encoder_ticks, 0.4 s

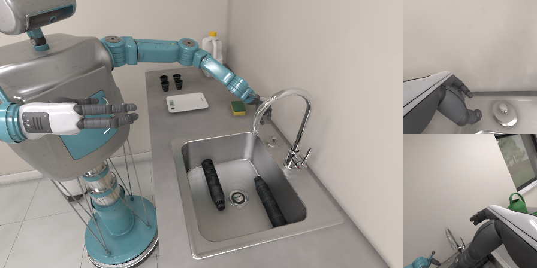R joints 62 50 -27 127 -107 53 -91, 452 -97 1357, 6 95 -31, 99 -2 15, 96, tips 15 -12 123, 21 106 124, 4 106 125. L joints 81 58 -94 71 -137 55 -63, 613 526 991, 42 -12 -90, -27 -96 0, 19, tips 16 -23 124, 16 -70 124, 6 -43 74. Torso joints 385. Camera 792 -307 1589, -41 64 -65, 85 53 -1
2758,2617,1746,3489,831,2656,1014,96,15,-12,123,21,106,124,4,106,125,2965,2713,982,2850,491,2672,1327,19,16,-23,124,16,-70,124,6,-43,74,385

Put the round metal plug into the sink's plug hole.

2758,2617,1746,3488,832,2656,1013,96,15,-12,123,21,106,124,4,106,125,2960,2656,985,2780,508,2634,1281,26,15,-18,125,15,-75,125,6,-43,74,385
